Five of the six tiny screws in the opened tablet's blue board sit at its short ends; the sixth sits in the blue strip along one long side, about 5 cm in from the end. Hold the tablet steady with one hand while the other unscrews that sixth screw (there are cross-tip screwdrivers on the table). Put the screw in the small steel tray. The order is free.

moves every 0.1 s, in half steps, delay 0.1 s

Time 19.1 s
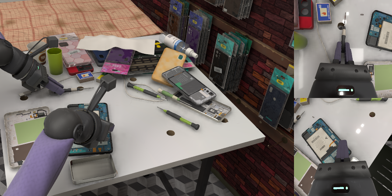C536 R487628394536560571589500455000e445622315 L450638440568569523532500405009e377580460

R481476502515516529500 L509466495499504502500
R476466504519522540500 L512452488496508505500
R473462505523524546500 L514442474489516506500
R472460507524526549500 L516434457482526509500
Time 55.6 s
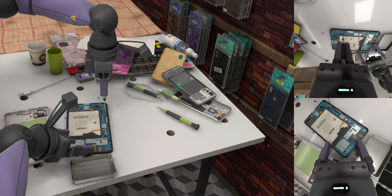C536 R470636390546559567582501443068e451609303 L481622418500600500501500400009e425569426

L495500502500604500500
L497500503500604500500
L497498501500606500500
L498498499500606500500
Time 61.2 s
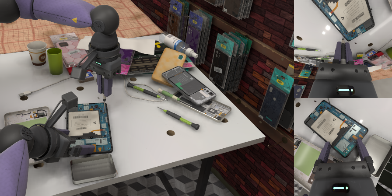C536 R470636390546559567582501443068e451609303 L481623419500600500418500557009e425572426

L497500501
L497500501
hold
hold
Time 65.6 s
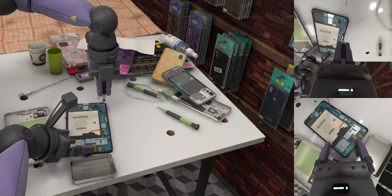C536 R470636390546558567582501443068e451609302 L481623418500600500592500539009e425567424

L497502501500402500500
L496502500500440500500
L496502500500480500500
hold
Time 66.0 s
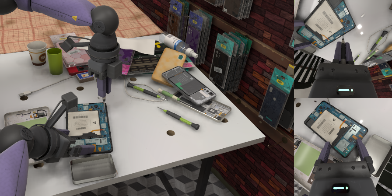C536 R470636390546558567582501443068e450609302 L481623418500600501549499587009e426566423

hold
L496498498
L496494498500508500500
L496494500500546500500
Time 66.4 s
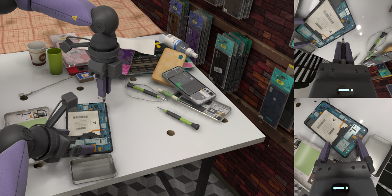C536 R470636390546558567582501443068e450609302 L481622418500600500548500588009e426566423

R499512497 L496496500500584500500
L495498497500600500500
L495498497500604500500
L496500500500606500500
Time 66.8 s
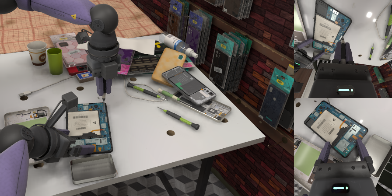C536 R470636390546558567582501443068e451609302 L481622418500600500590500543009e425566424

L496500500500606500500
L494500499500604500500
L496498500500604500500
L496498500500606500500
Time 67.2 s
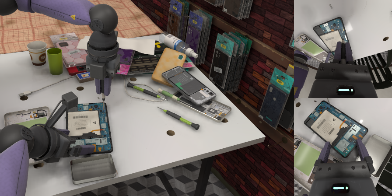C536 R470636390546559567582501443068e451609302 L481622418500600500594500465009e425568425

L496500500500606500500
L496500500501604498500
L496500500501604498500
L496500500500606500500
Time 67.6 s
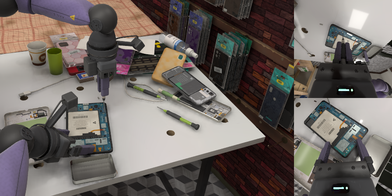C536 R470636390546559567582501443068e451609302 L480622418500600500540500408009e425569426

L497500501500606500500
L497498501500604500500
L497498501500604500500
L496500500500606500500
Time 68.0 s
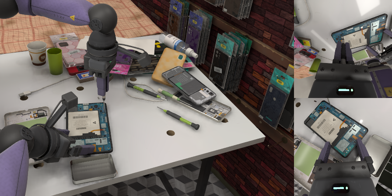C536 R470636390546559567582501443068e451609302 L481622419500600500462500407009e425570427

L496500500500606500500e504502495
L498500499500606500500
L500498500500604500500
L498498499500604500500
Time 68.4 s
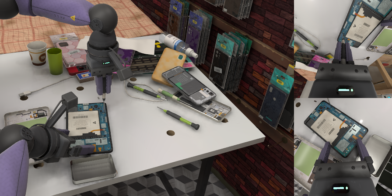C536 R470636390546558567582501443068e451609302 L481622419500600500407500464009e425570427

L496500498500606500500
L496502500502606501500
R499514497 L498500499500598500500
L498500499500560500500
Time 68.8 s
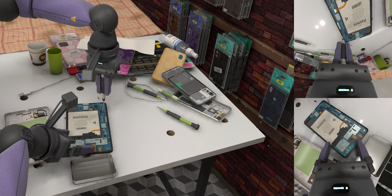C536 R470636390546558567582501443068e451609302 L481622419500600500409500541009e425572427

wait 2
L496498500500500500500
hold
L498500499
L498502499
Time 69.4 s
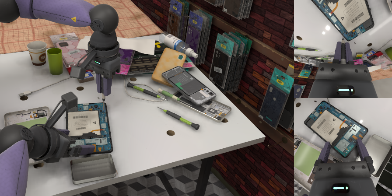C536 R470636390546558567582501443068e451609302 L481622419500600500417500556009e425572427

hold
L497500503
L496498500
L494498495
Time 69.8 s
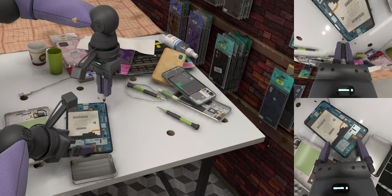C536 R470636390546558567582501443068e451609302 L481623419500600500417500556009e425572426

L497500497
L499500502
L497498503
L492498498
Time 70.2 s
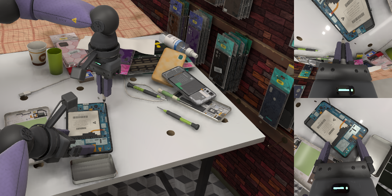C536 R470636390546558567582501443068e451609302 L481623419500600500417500556009e425573426

L495500497
L499500497
hold
L496498500
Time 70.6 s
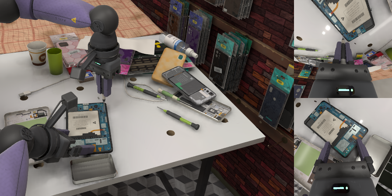C536 R470636390546558567582501443068e451609302 L481623418500600500417500556009e425572426

hold
hold
hold
L496500500500456500500
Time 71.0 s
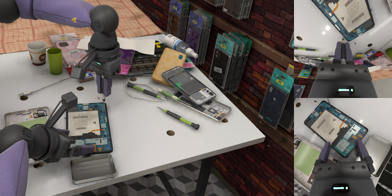C536 R470636390546558567582501443068e451609302 L481622419500600500417500556009e425572426

L496502500500412500500
L496502500500398500500
L494500499501396498500
L494500499501394498500
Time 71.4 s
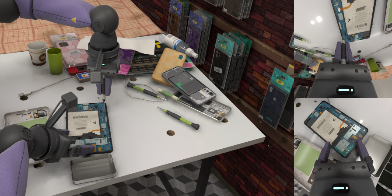C536 R470636390546558567582501443068e451609302 L481623419500600500400500507009e425572426

L496500500500394500500e503494493
L496500498500394500500
L496500498500394500500
L496500498500396500500
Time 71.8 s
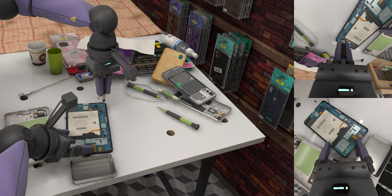C536 R470636390546558567582501443068e451609302 L481623419500600500426500433009e425570427

L496500498500396500500
L496500498500394500500
L496500498501394498500
L496500498501394498500
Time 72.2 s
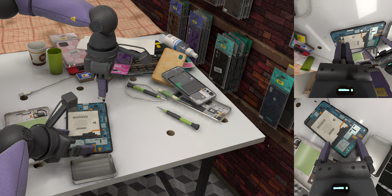C536 R470636390546558567582501443068e451609302 L480623418500600500496500400009e425570426

L496500498500396500500
L496500498500396500500
L496500498500394500500
L498500499500394500500e506494487
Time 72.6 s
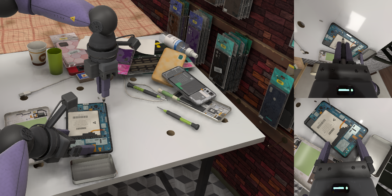C536 R470636390546558567582501443068e451609302 L481623418500600500569500428009e425569426

L498500499500394500500
L498500499500396500500
L498500499500396500500
L498500499500394500500
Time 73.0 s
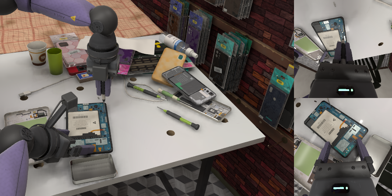C536 R470636390546558567582501443068e451609302 L481623418500600500600500500009e425567424

L497500501500394500500
L497500501500396500500
L497500501500402500500
L496500500500440500500
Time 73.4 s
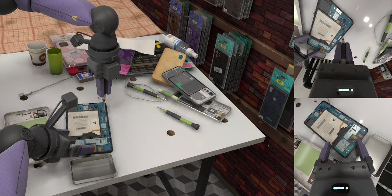C536 R470636390546558567582501443068e451609302 L481623418500600500570500572009e426566423

L496500500500480500500
L496500500500496500500
hold
hold
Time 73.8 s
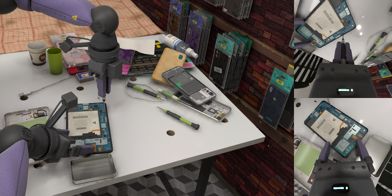C536 R470636390546558567582501443068e451609302 L481623418500600500547500588009e426566423

L496498498
L496494498500508500500
L496494500500544500500
L496496500500584500500
L496498498500602500500
